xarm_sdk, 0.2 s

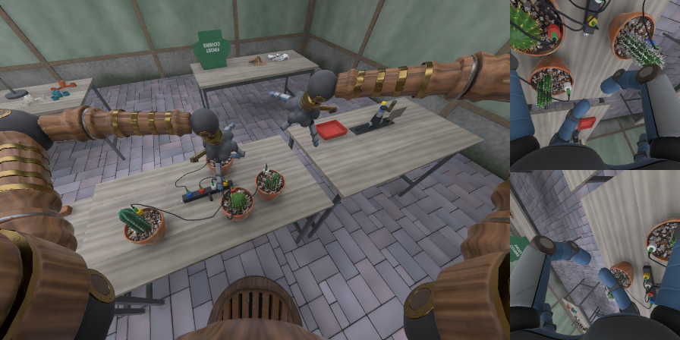R 770 -145 438, 59 9 -80, -59 73 -36, 25, tips 0 -22 163, 146 0 157, 0 22 163, -146 0 157. L 643 142 334, 41 -7 -91, 14 99 -1, 31, tips 0 26 163, 146 0 158, 0 -25 163, -146 0 157. Base. Camera 114 3 887, 63 2 -77, 3 -100 0
right.set_servo_cartesian([769.6, -145.2, 438.5, -156.0, 28.8, -128.9])
right.set_gripper_position(107)
right.move_thumb(0.0, -22.4, 162.8)
right.move_index(146.2, 0.0, 157.2)
right.move_middle(0.2, 21.8, 162.7)
right.move_ring(-146.0, 0.1, 157.4)
left.set_servo_cartesian([642.7, 141.7, 333.7, -179.2, 24.6, 172.1])
left.set_gripper_position(137)
left.move_thumb(0.0, 25.6, 163.0)
left.move_index(145.6, 0.0, 157.9)
left.move_middle(0.0, -25.4, 163.0)
left.move_ring(-146.1, -0.1, 157.2)
base.move(0.0, 0.0, 0.0)

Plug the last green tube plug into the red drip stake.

right.set_servo_cartesian([769.5, -145.1, 438.3, -156.1, 28.8, -128.9])
right.set_gripper_position(110)
right.move_thumb(0.0, -22.5, 163.0)
right.move_index(146.8, 0.0, 157.4)
right.move_middle(0.2, 22.6, 162.4)
right.move_ring(-145.5, 0.1, 157.7)
left.set_servo_cartesian([651.5, 144.1, 331.3, -188.1, 26.5, 153.2])
left.set_gripper_position(135)
left.move_thumb(0.0, 25.3, 163.4)
left.move_index(145.3, 0.0, 157.2)
left.move_middle(-0.1, -25.5, 162.9)
left.move_ring(-146.2, -0.1, 157.2)
base.move(0.1, -0.1, 0.0)
